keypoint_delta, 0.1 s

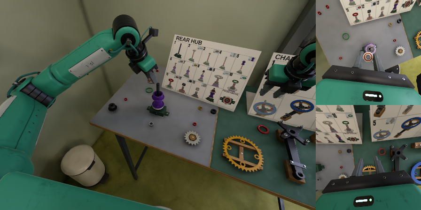R 403 341 376, 11 94 31, 95 -1 -30, 33. L -26 342 470, 31 92 24, 60 1 -80, 30. Base. Camera 558, 0 73 68, 100 0 0

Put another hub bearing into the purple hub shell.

R500500500 L505501491494499507506500491 B500500500
